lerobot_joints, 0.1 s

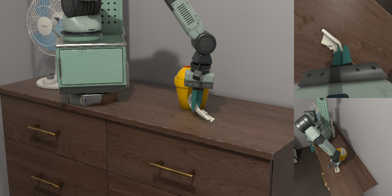R joints -31 63 31 98 132 -40 99, 287 348 41, -4 -9 -99, -14 -99 10, 6. Camera 1851 2 511, -96 11 -27, 12 99 -1
{"j1.pos": -31.5, "j2.pos": 63.1, "j3.pos": 30.5, "j4.pos": 97.9, "j5.pos": 131.6, "j6.pos": -39.7, "j7.pos": 98.5, "grip.pos": 6}

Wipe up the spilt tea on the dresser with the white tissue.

{"j1.pos": -29.5, "j2.pos": 60.6, "j3.pos": 30.0, "j4.pos": 102.8, "j5.pos": 130.8, "j6.pos": -37.7, "j7.pos": 99.0, "grip.pos": 2}
